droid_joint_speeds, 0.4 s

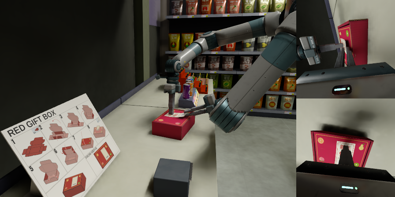R joints 77 13 -107 79 -98 65 -108, 626 -10 88, 0 7 -100, -5 -100 -7, 0. L joints 35 18 -96 110 -35 -91 3, 533 -5 96, 93 -5 -38, -38 2 -93, 8. Torso joints 881. Base. Camera 260 1131 499, 39 -88 -27, -91 -40 -1

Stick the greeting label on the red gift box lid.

[0.05, 0.03, 0.01, 0.09, 0.01, 0.04, 0.05, 1.00, -0.09, 0.00, -0.20, 0.19, -0.43, -0.28, -0.03, 0.62, 0.000, 0.000, 0.000, 0.000]
